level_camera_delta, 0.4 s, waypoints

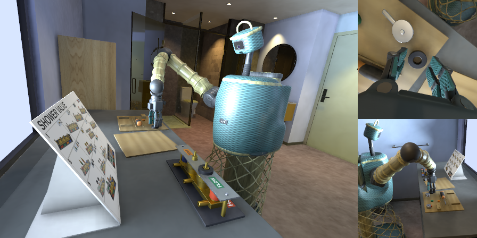R -123 323 1087, 1 100 0, 59 0 -81, 58. Base. Camera 364, 2 25 97, 100 -9 0

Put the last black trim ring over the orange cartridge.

R499512500500500500500 B500500499
